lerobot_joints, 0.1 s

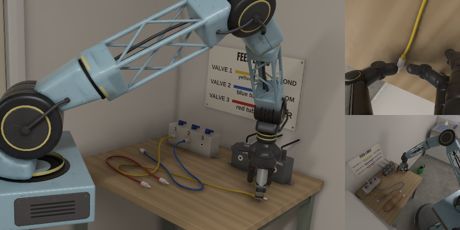R joints 9 56 35 94 -41 41 -14, 758 206 23, 2 5 -100, 51 86 6, 15, tips 0 -21 156, 30 95 176, 0 18 159, -30 95 176. Torso joints 593. Base. Camera 12 -928 629, 35 90 -27, 94 -34 6
{"j1.pos": 8.5, "j2.pos": 55.7, "j3.pos": 35.1, "j4.pos": 94.0, "j5.pos": -41.0, "j6.pos": 41.3, "j7.pos": -13.9, "grip.pos": 10, "thumb_x.pos": 0.0, "thumb_y.pos": -20.8, "thumb_z.pos": 156.1, "index_x.pos": 30.3, "index_y.pos": 95.5, "index_z.pos": 175.5, "middle_x.pos": 0.0, "middle_y.pos": 17.7, "middle_z.pos": 158.9, "ring_x.pos": -30.3, "ring_y.pos": 95.0, "ring_z.pos": 175.5, "t1.pos": 593.4, "forward.pos": 0.0, "left.pos": 0.0, "turn_left.pos": 0.0}

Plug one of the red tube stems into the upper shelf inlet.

{"j1.pos": 9.7, "j2.pos": 54.5, "j3.pos": 36.9, "j4.pos": 92.8, "j5.pos": -40.2, "j6.pos": 44.4, "j7.pos": -15.0, "grip.pos": 11, "thumb_x.pos": 0.0, "thumb_y.pos": -20.7, "thumb_z.pos": 156.4, "index_x.pos": 30.3, "index_y.pos": 110.5, "index_z.pos": 167.5, "middle_x.pos": 0.0, "middle_y.pos": 18.7, "middle_z.pos": 159.9, "ring_x.pos": -30.3, "ring_y.pos": 110.3, "ring_z.pos": 168.0, "t1.pos": 593.0, "forward.pos": 0.2, "left.pos": 0.0, "turn_left.pos": 0.0}
